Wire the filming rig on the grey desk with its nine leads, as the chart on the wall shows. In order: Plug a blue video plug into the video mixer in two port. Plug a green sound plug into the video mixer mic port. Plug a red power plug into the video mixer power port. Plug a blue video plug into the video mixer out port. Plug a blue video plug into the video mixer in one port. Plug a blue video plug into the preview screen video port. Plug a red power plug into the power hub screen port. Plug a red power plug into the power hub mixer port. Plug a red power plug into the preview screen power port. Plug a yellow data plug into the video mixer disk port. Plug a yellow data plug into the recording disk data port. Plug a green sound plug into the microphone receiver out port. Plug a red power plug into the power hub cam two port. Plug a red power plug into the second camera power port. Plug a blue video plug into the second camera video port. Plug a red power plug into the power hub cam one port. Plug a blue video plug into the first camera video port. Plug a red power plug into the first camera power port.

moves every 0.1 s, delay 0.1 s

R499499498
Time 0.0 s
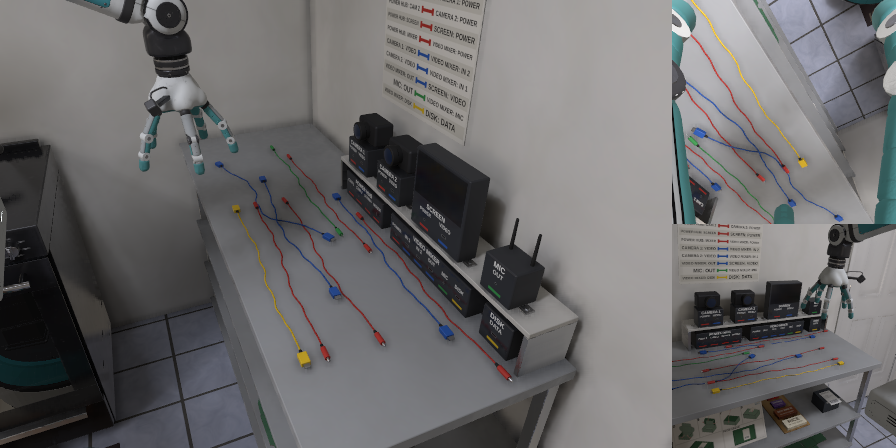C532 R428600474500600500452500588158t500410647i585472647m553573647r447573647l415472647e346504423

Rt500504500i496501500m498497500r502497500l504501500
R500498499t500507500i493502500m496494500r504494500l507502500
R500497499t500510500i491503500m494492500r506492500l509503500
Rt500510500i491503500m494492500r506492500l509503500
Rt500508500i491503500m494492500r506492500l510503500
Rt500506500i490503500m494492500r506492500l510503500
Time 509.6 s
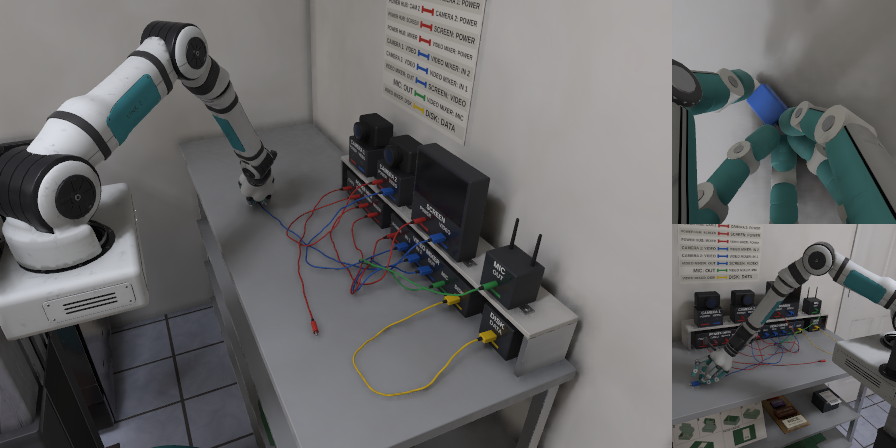C532 R440687584485576564517566427028t500456647i508495646m507508648r494509648l492496646e425557489

Ri497503498
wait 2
R500497499
R500495498501500500500
R499492497501501500500
R499489496501503500500
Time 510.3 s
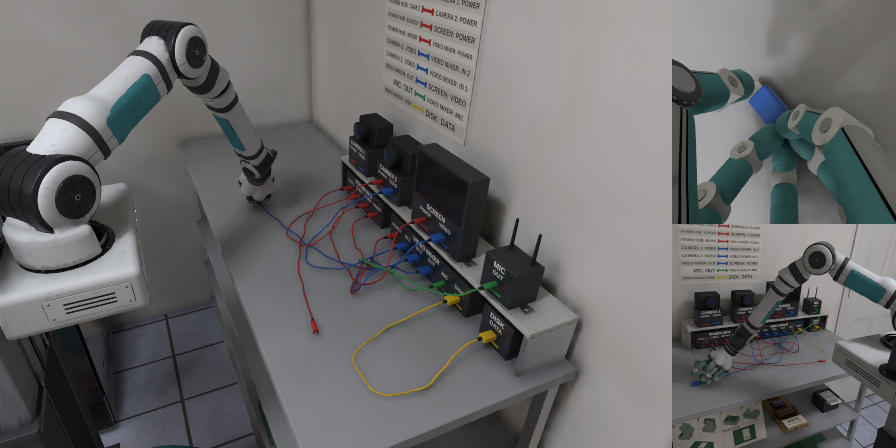C532 R440686584485575564517566427028t500456647i507496646m507509648r494509648l493496645e425556489

R500483495501506500500
R500477493501509500500
R500473489501513500500
R500474487500514500500
R500484491500509500500
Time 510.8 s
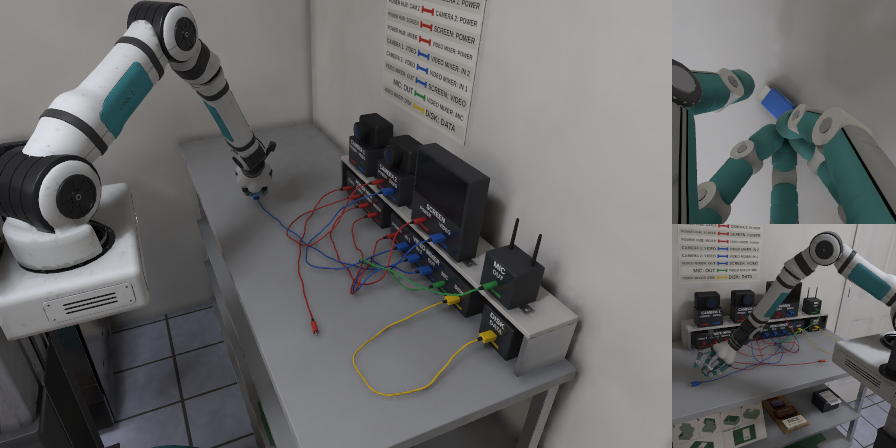C532 R441677581494574567506567426028t500456647i507496646m507509648r494509648l493496645e422546485

hold
R500499499
hold
R499498499500499501500t500514500i510499501m505508500r494507500l489498501
R499496501501496503500t500513500i523494501m512517499r488516499l477494501
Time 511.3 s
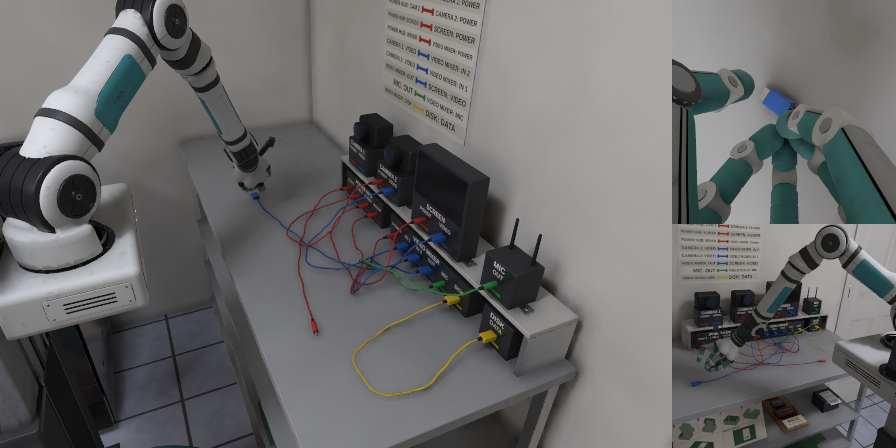C532 R441673579500574567500567426028t500456647i507496646m507509648r494509648l493496645e420542483

R500495503502493506500t500506500i525493501m513518499r487518499l475493501
R501494504502491508500t500495500i521493501m512516500r488516500l479494501
R500495504501490508500t500491500i516495501m509513500r491513500l484495501
R500496504499490507500t500491500i512497500m507510500r493510500l488496500
R499497504497489506500
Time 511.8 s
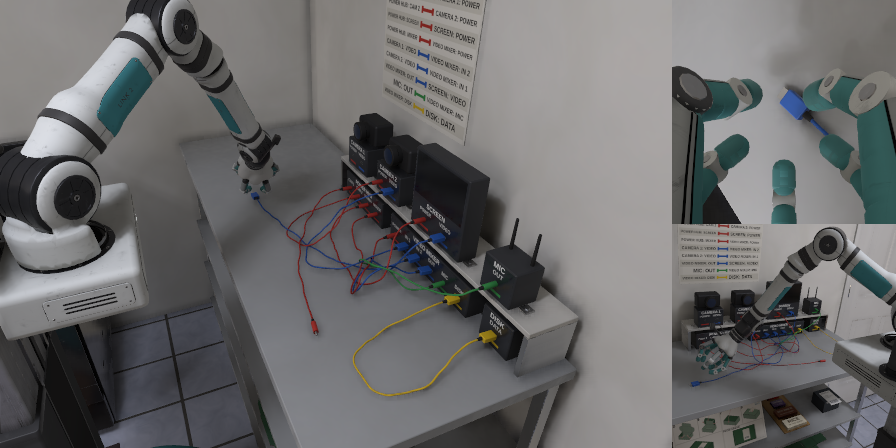C532 R441671581483572567503569427058t500462647i535488647m522530647r479529647l465489647e425545483

R499498504495489505500m502503500
R500499504493489503500
R499499504491489501500
R498499504489489499500
R498501503487489497500
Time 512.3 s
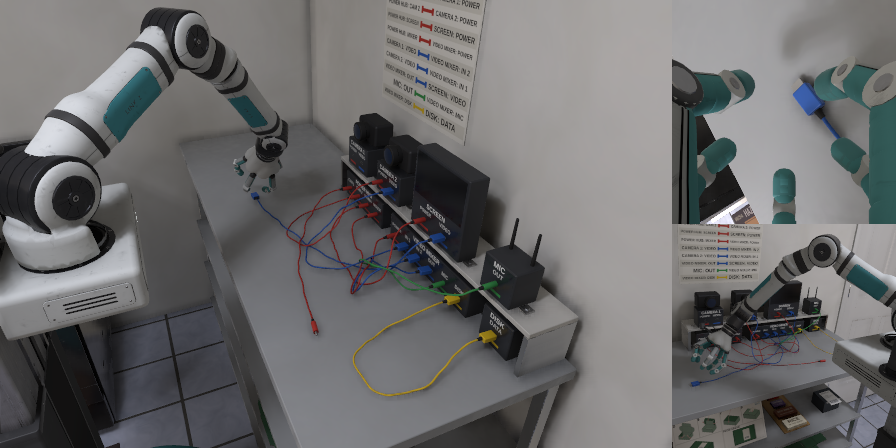C532 R440671584465577553514560421072t500456647i542487647m526536647r474536647l458486646e428551485

R498502503487491494500
R498502503487492492500
R497502503487493491500
R498503503487495490500
R497504502488496488500
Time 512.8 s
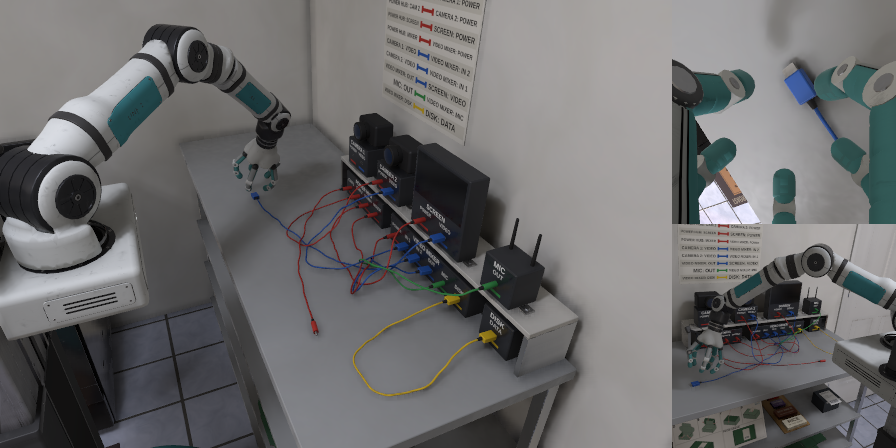C532 R439673586469591526533537413072t500456647i542487647m526536647r474536647l458486646e425559490

R497504501489497487500
R497503501489498487500
R498504501490499486500
R498504501491499486500
R498502500495499491500
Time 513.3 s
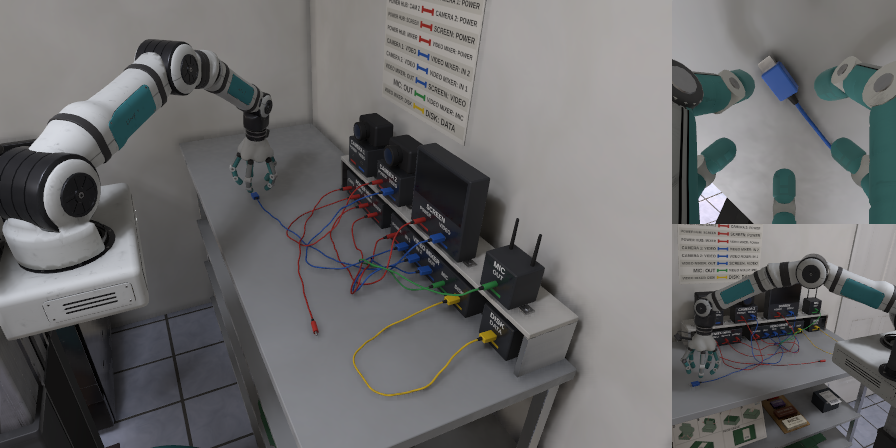C532 R439676587491599505543509410072t500456647i542487647m526536647r474536647l458486646e417567496

R499500499
hold
hold
Ri489503500m493491500r507491500l511504500
Ri492502502l508503502
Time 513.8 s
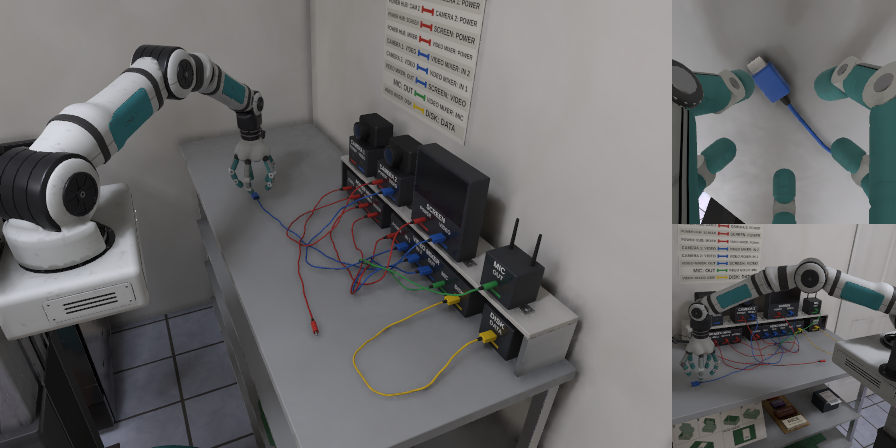C532 R439677587499600501544501410072t500456647i542487647m526536647r474536647l458486646e415569497

Ri492502502m493490500r507490500l508503502
Ri491503501m496493499r504493499l508503501
Ri489504500l510503500
Ri488504499l511504499
Ri491503498m499499500r501499500l510503498
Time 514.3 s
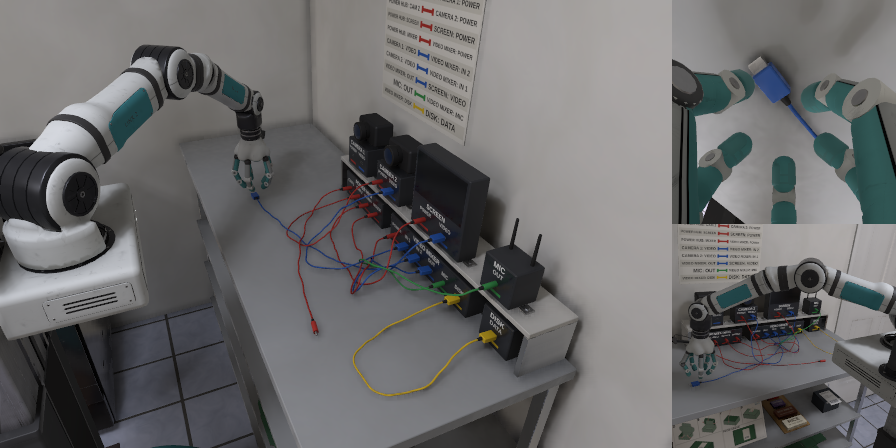C532 R439677587499600501544501410053t500456647i529491649m518524646r482524647l471491648e415569497

hold
hold
R499507498
R500515497
R500519497
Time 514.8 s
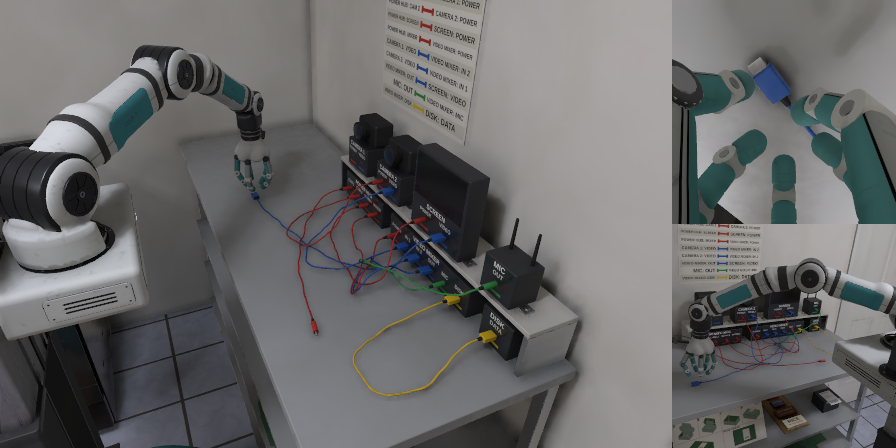C532 R439678587499600501544501410051t500456647i520494647m517523646r483523647l480494647e415570497

R500517498500501499500
R500513498
R499508498
R499506499
R498505501
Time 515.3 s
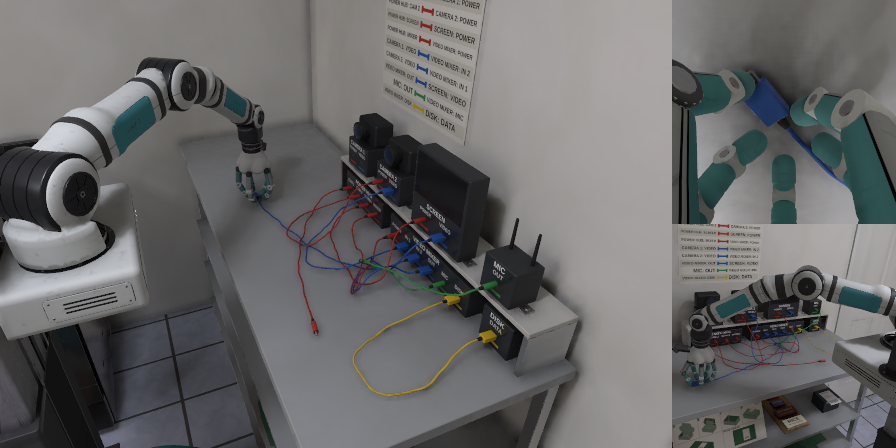C532 R439687586500600501544501410051t500456647i520494647m517523646r483523647l481494647e415576498

hold
hold
hold
R499500498499500500500
R499500499498500499500
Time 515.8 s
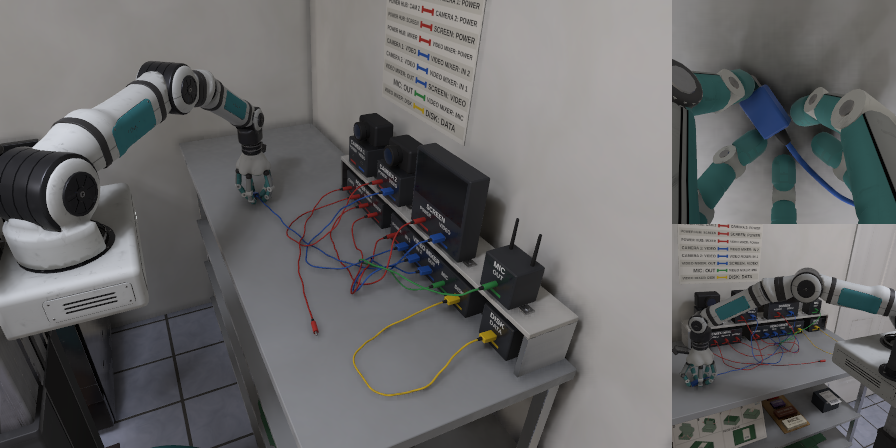C532 R439688587500600501544501410051t500456647i520494647m517523646r483523647l481494647e415577499

hold
hold
hold
hold
hold
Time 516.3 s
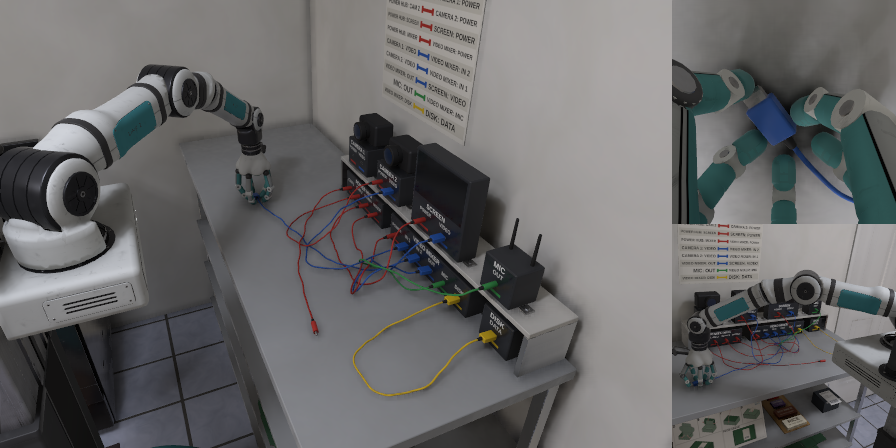C532 R439689587501600499544499410051t500456647i520494647m517523646r483523647l481494647e415579499

hold
R499489498t500507500i515495500m505507500r495507500l485495500
R500480498t500504500i518494500m507510500r493510500l481494500
R501472495501500501500t500499500i519494500m508511500r492511500l481494500
R502471491502501501500t500495500i512496500l488496500
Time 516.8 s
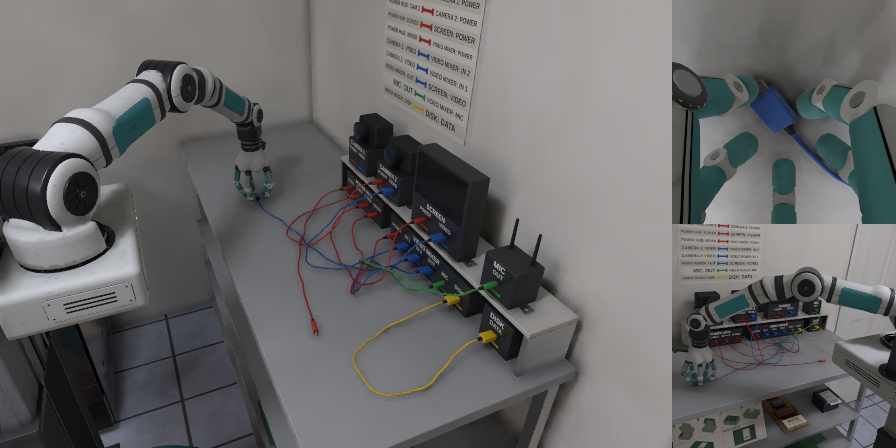C532 R439685587501600499544499410057t500461647i530490647m520528646r480528647l470490647e415576499

R502479493
R500492496m501502500
hold
hold
Ri489503500m494491500r506491500l510503500
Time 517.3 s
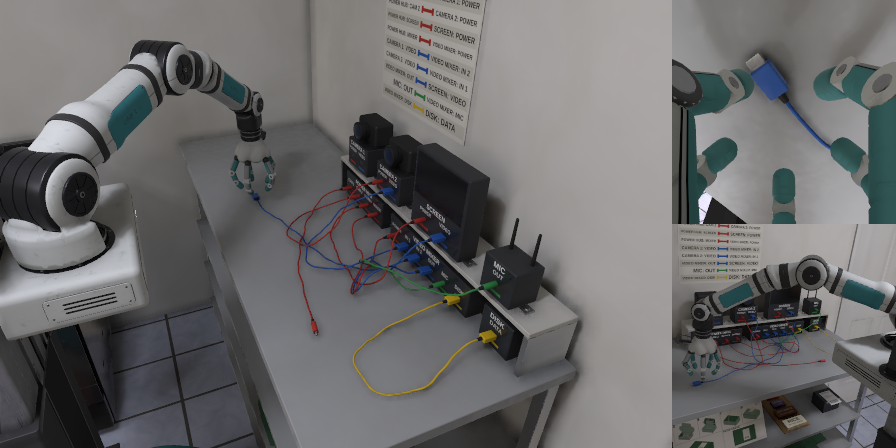C532 R439677585500600501543501410072t500456647i542487647m526535647r474535647l459487647e415567496

Ri492502502m494491500l508503502
Ri492503502m494491500r507491500l508503502
Ri491503501m495494500r505494500l509503501
Ri489504499l511503500
Ri488504498l512504498
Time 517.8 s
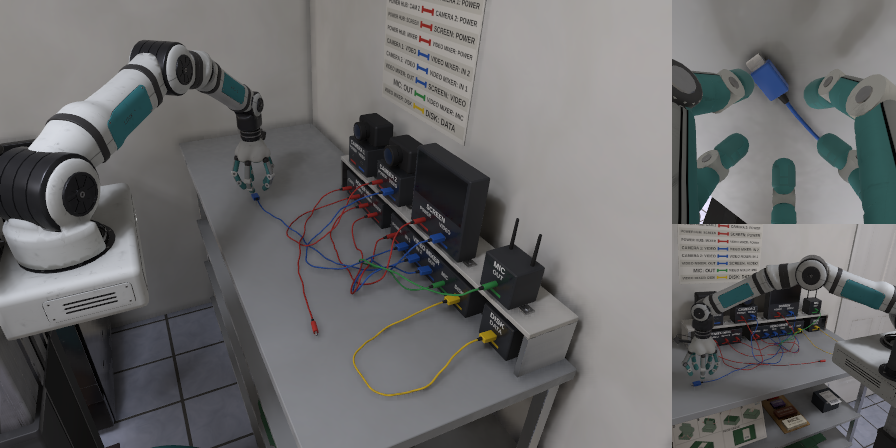C532 R439677585500600501543501410056t500456647i532490649m519526647r482525647l468490649e415567496

Ri491503498l509503498
hold
hold
R499507499500501500500
R499515499
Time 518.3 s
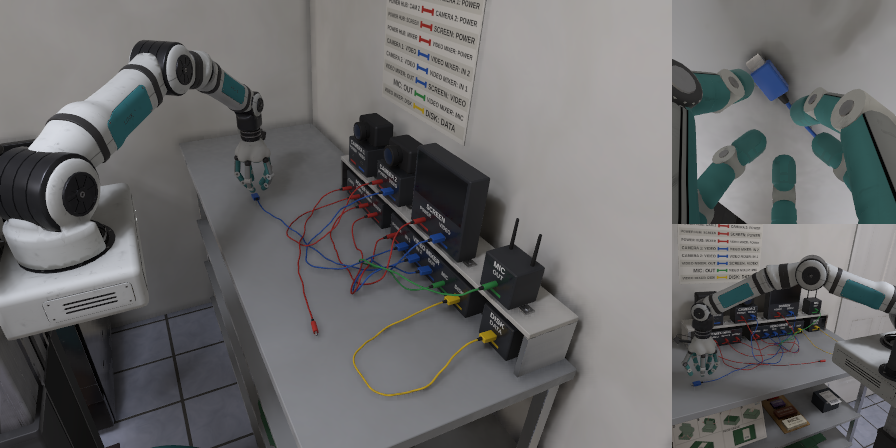C532 R439677585500600501543501410052t500456647i520494647m517524647r483523647l480494647e415567496

R499519499500501500500
R500518499
R499513499
R499508498
R499506500
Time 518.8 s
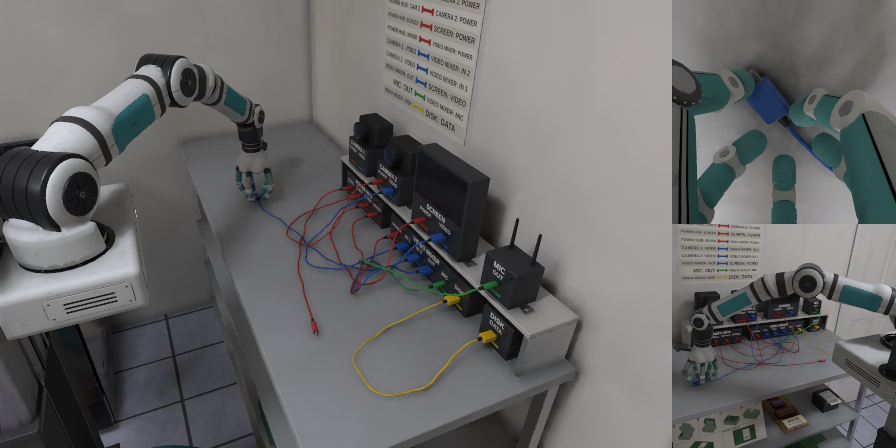C532 R439686585500600501541501409052t500456647i519494647m517524647r483523647l480494647e415574498

R499506501
hold
hold
hold
hold
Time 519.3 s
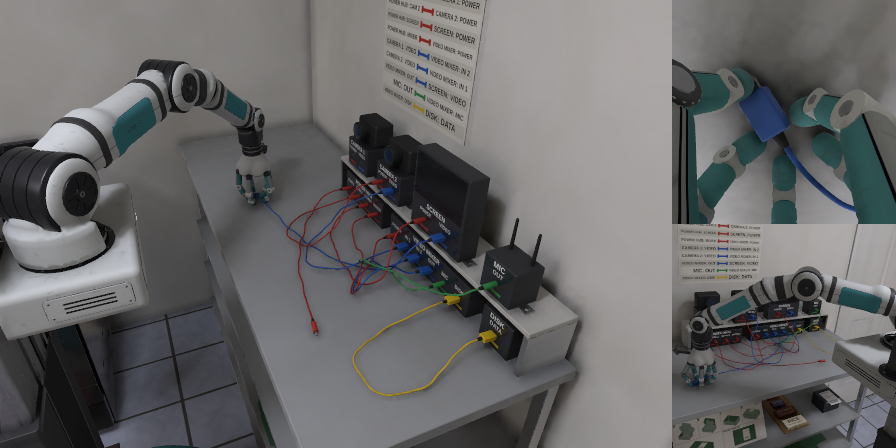C532 R439689586500600501542501409052t500455647i519494647m517524647r483523647l480494647e415576499

hold
Rm495493500r505493500
Rm495493501r505493501
Rm495493501r505493501
Rm495493500r505493500
Rm495493500r505493500
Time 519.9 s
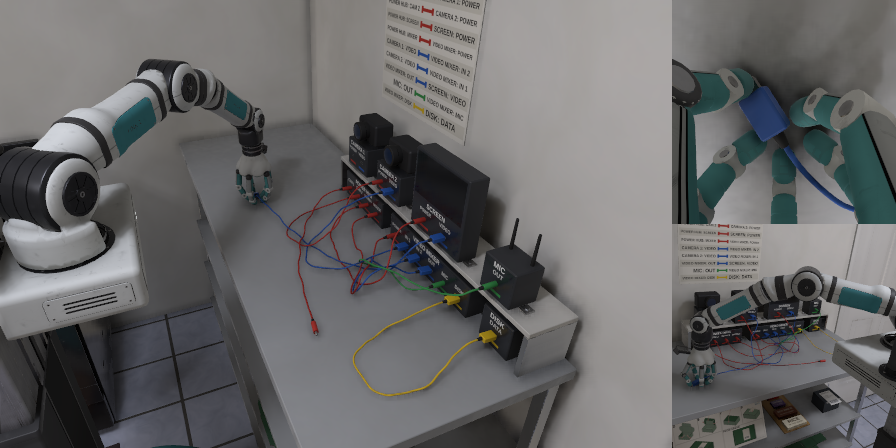C532 R439689586500600501542501409043t500455647i519494647m513518648r487517648l480494647e415576499

Rm495493500r505493500
Rm495493499r505493499
Rr505493499
Rr506492497
Rr503497498
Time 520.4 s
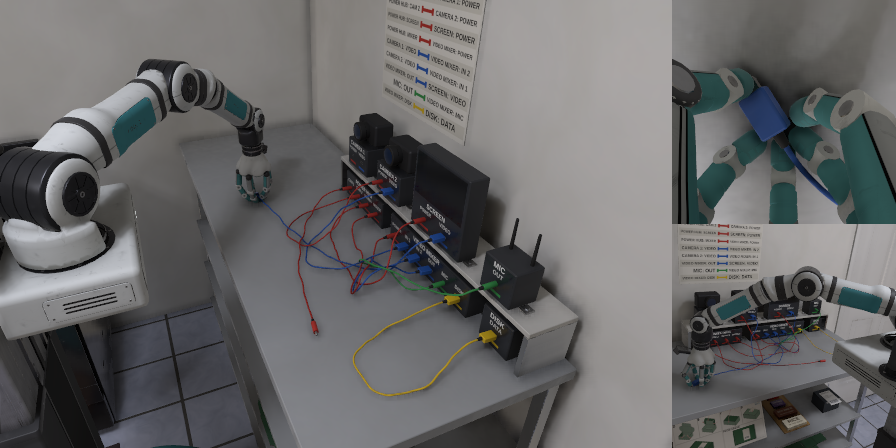C532 R439689586500600501542501409028t500455647i519494647m507508648r493508648l480494647e415576499

Rr502500498
Rr501501499
hold
Rr501501500
R499499498502500501500
R499499497509500504500m498499499
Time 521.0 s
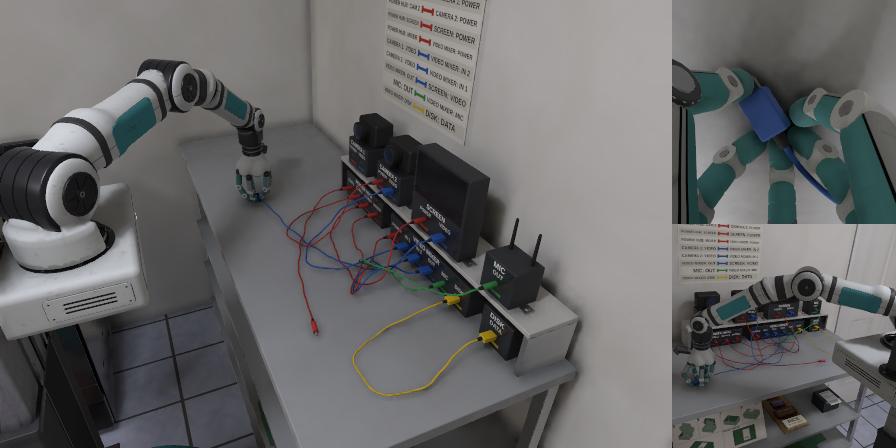C532 R439689586500600501542501409027t500455647i519494647m507507648r494506647l480494647e415576499

R500498496515500507500m497499499
R500498495517500508500m496499498
R501498496517500507500m496499498
R501498496517500507500m499500499
R501498496517500507500
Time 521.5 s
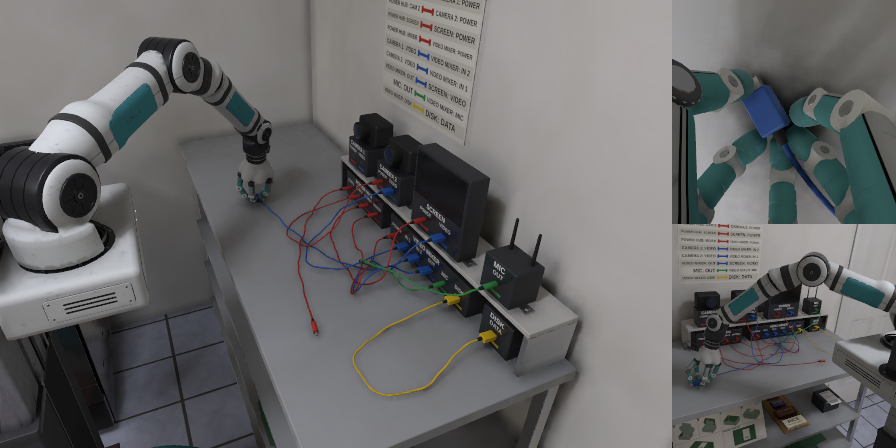C532 R439688585488596525540528413025t500455647i519494647m505506647r494506647l480494647e420564494

R501499496516500506500
R501499496515500506500
R500499496515500506500
R501499497515500506500
R501499498512500505500
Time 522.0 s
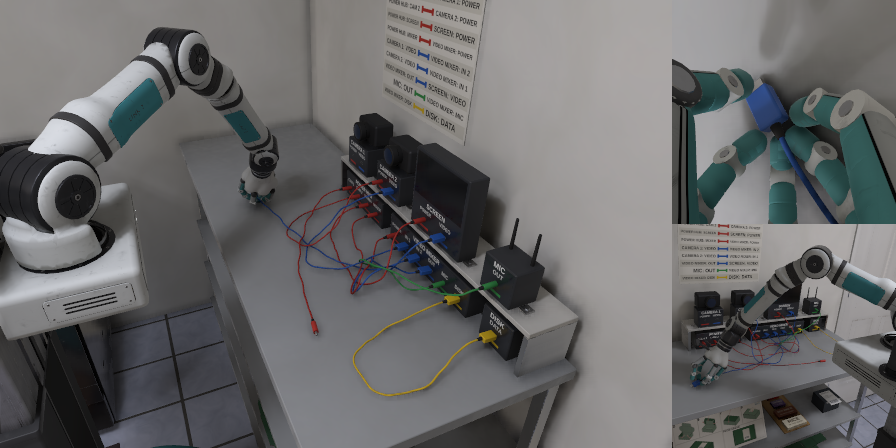C532 R439688584476583551534557425026t500455647i519494647m505507646r494507647l480494647e426560490

hold
hold
Rm499500500
hold
hold
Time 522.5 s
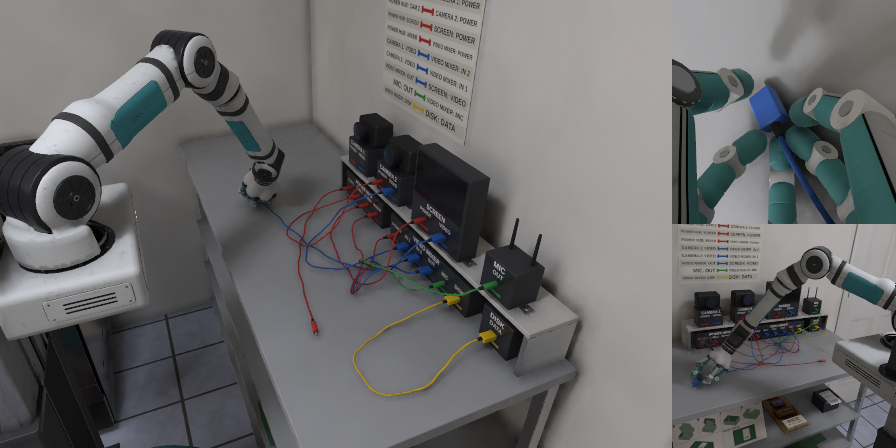C532 R440688584473576559531565431027t500455647i519494647m506507647r493507648l480494647e429561489

hold
hold
Ri492503500l508503500
hold
Ri492503500l508502500
